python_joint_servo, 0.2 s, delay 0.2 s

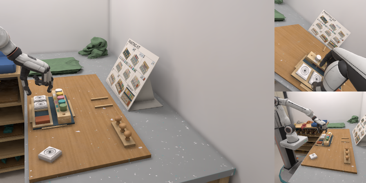R joints -24 -19 138 -19 28 10, 456 177 903, 1 0 -100, 96 27 1, 44, tips 22 22 177, 21 111 178, 9 62 105, -14 57 91, -30 55 83. Torso joints 391. Base. Camera 733 -1030 1416, 14 91 -40, 99 -14 4
arm.servo_j([-0.416, -0.340, 2.415, -0.337, 0.494, 0.177])
arm.gripper.move(0.044)
arm.move_thumb(0.022, 0.022, 0.177)
arm.move_index(0.021, 0.111, 0.178)
arm.move_middle(0.009, 0.062, 0.105)
arm.move_ring(-0.014, 0.057, 0.091)
arm.move_little(-0.030, 0.055, 0.083)
torso.move(0.391)
base.move(0.000, 0.000, 0.000)

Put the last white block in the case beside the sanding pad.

arm.servo_j([-0.153, -0.344, 2.404, 0.174, 0.536, -0.611])
arm.move_thumb(0.022, 0.021, 0.177)
arm.move_ring(-0.015, 0.057, 0.093)
arm.move_little(-0.030, 0.055, 0.084)
